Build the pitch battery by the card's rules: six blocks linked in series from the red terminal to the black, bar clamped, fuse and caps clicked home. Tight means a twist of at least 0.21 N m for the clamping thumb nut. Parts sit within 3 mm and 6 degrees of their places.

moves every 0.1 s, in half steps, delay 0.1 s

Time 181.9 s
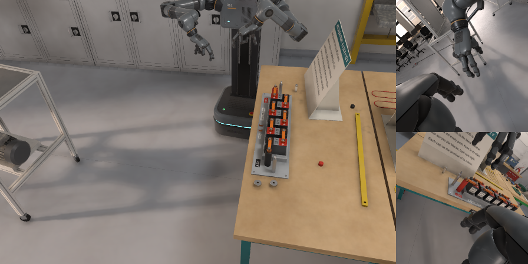C543 R487754690500600501578501438096t517487622i529606623m506607624r487540566e432721782 L544728669499600500600501505096t517514622i529394623m506393624r487460566e628736708

R495500502 B500500439
B500500432
L499498502 B500500426
B500500423
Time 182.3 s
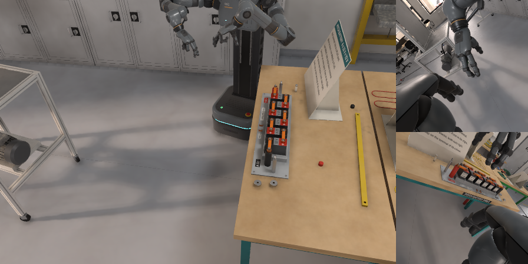C543 R464754706500600501566500425096t517487622i529606623m506607624r487540566e428720804 L517728675499600500599501486096t517514622i529394623m506393624r487460566e609736698

R499500502 B500500422
B500500424
B500500428
B500500434
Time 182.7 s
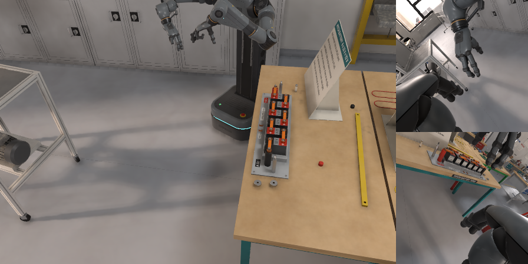C543 R442754730501600501547500412096t517487622i529606623m506607624r487540566e430721834 L486728688499600500593501464096t517514622i529394623m506393624r487460566e581735689

B500500443
L503500499 B500500454
B500500466
R503498497 L503500497 B500500478
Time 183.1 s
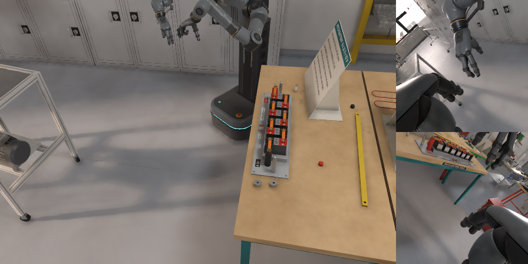C543 R431754750501600500532500405096t517487622i529606623m506607624r487540566e436721856 L467728701499600500586501450096t517514622i529394623m506393624r487460566e559735687

hold
R502500495 L503500497 B502500500
R502500496 B505500505
B509500507
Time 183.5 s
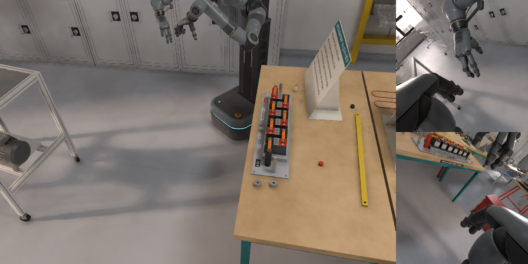C543 R429754753501600500530500404096t517487622i529606623m506607624r487540566e437721861 L465728704499600500585501447096t517514622i529394623m506393624r487460566e554735687

B513500509
B517500511
B521500513
B524500515
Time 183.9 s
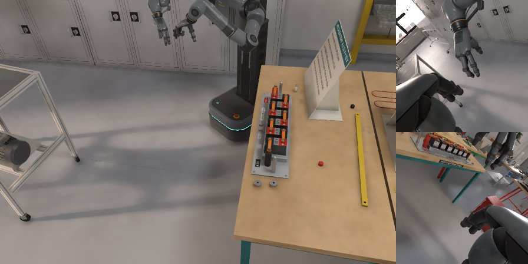C543 R426754745501600500532500405096t517487622i529606623m506607624r487540566e432721855 L463728697499600500587501450096t517514622i529394623m506393624r487460566e553736684

B528500517
B531501519
B535501522
B538501523
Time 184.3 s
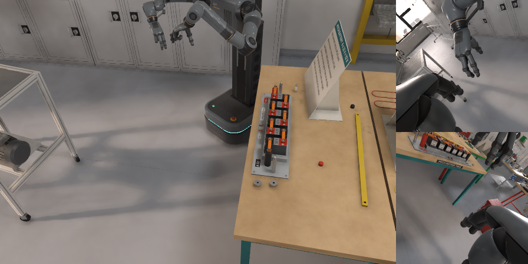C543 R421754733500600500536500407096t517487622i529606623m506607624r487540566e421721841 L460728686499600500589501454096t517514622i529394623m506393624r487460566e550736677

L502500496 B542501523
B545501526
R501500498 B548501528
B550501530
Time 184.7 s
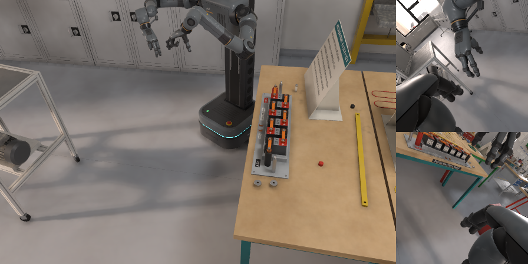C543 R412754709500600501544500410096t517487622i529606623m506607624r487540566e405721820 L455728666499600500592501461096t517514622i529394623m506393624r487460566e547735665

L501502498 B553502532
B556502535
B559502535
B561502535
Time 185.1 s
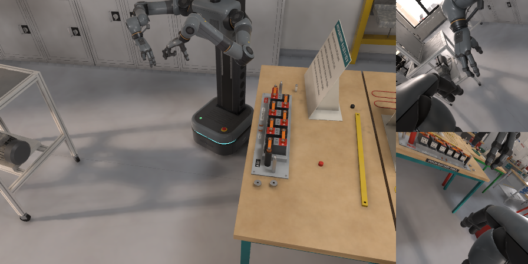C543 R407754684500600501552500414096t517487622i529606623m506607624r487540566e388721790 L453728644499600500595501470096t517514622i529394623m506393624r487460566e544736650

B563502537
B565502538
R501500498 B567503539
B569503541
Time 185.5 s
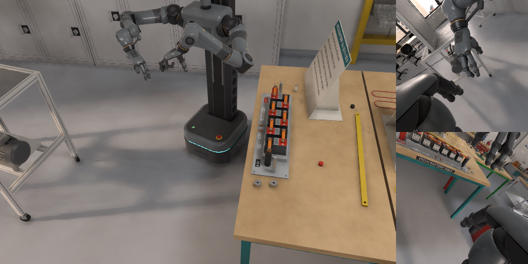C543 R401754646500600501562500421096t517487622i529606623m506607624r487540566e371721754 L451728613499600500598501481096t517514622i529394623m506393624r487460566e541736632

B570503542
B571503541
B572503543
B573503543
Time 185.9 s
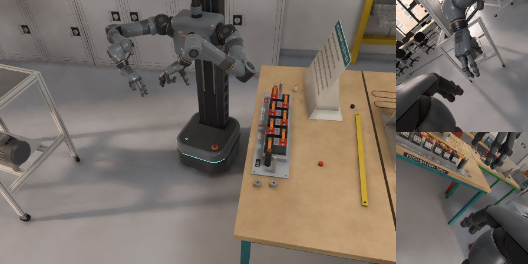C543 R400754607500600501572500430096t517487622i529606623m506607624r487540566e357721711 L455728581499600500600501494096t517514622i529394623m506393624r487460566e541736612

B574503543
B575503544
B575503544
B575504544
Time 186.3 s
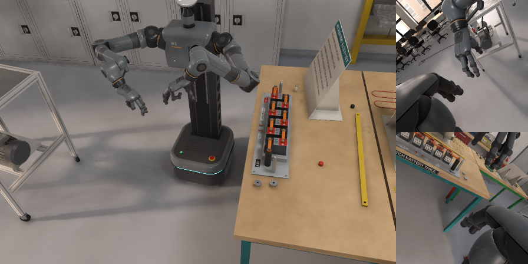C543 R405754567500600501580500440096t517487622i529606623m506607624r487540566e348721665 L462728548499600499600501508096t517514622i529394623m506393624r487460566e544736590

B575504544
B575503543
B574503542
B574503543
